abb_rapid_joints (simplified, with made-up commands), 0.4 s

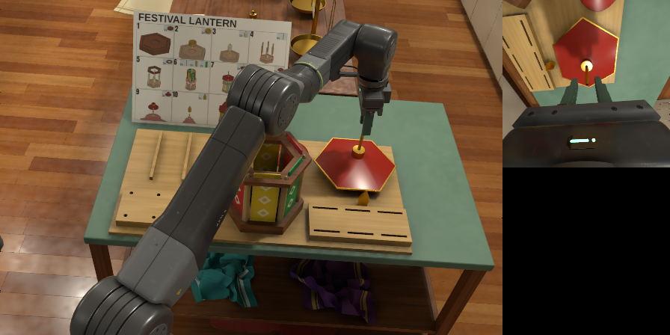R joints 2 69 21 -5 87 60, 812 -114 171, 4 -8 -100, 88 47 0, 32. Torso joints 441. Base. Camera -237 -355 1039, 63 32 -71, 51 -86 6
MoveAbsJ [2.4,69.2,21.0,-4.6,87.1,59.7], v10, fine, tool0;
g_MoveTo 32.0;
Set_torso [441.5];
Set_base [0.0,0.0,0.0];

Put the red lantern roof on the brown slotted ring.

MoveAbsJ [2.4,70.8,23.9,-4.6,82.7,60.1], v100, fine, tool0;
g_MoveTo 0.0;
Set_base [-0.1,0.1,0.0];
